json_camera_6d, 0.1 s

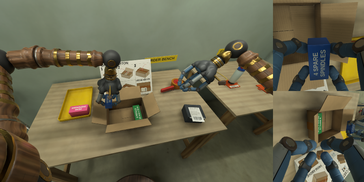R 263 -26 629, -69 59 41, -62 -78 7, 19, tips 0 -19 179, 20 0 179, 0 20 179, -20 0 179. L -173 56 693, -21 71 67, -57 47 -68, 59, tips 0 40 177, 40 0 178, 1 -39 178, -39 1 178. Base. Head 9 45. Camera 729, 0 -71 -71
{"right": {"position": [0.263, -0.026, 0.629], "rotation": [-0.362, 0.203, -0.910, -0.622, -0.780, 0.074], "gripper": 0.019, "thumb": [0.000, -0.019, 0.179], "index": [0.020, 0.000, 0.179], "middle": [0.000, 0.020, 0.179], "ring": [-0.020, 0.000, 0.179]}, "left": {"position": [-0.173, 0.056, 0.693], "rotation": [0.792, 0.529, -0.305, -0.571, 0.467, -0.675], "gripper": 0.059, "thumb": [0.000, 0.040, 0.177], "index": [0.040, 0.000, 0.178], "middle": [0.001, -0.039, 0.178], "ring": [-0.039, 0.001, 0.178]}, "base": [0.000, 0.000, 0.000], "head": [0.163, 0.779]}

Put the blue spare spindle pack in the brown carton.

{"right": {"position": [0.263, -0.026, 0.630], "rotation": [-0.362, 0.203, -0.910, -0.622, -0.779, 0.074], "gripper": 0.019, "thumb": [0.000, -0.020, 0.179], "index": [0.020, 0.000, 0.179], "middle": [0.000, 0.020, 0.179], "ring": [-0.020, 0.000, 0.179]}, "left": {"position": [-0.144, 0.080, 0.691], "rotation": [0.808, 0.507, -0.300, -0.551, 0.474, -0.687], "gripper": 0.044, "thumb": [0.000, 0.034, 0.175], "index": [0.032, 0.006, 0.175], "middle": [-0.006, -0.033, 0.175], "ring": [-0.032, -0.005, 0.176]}, "base": [0.000, 0.000, 0.000], "head": [0.163, 0.779]}
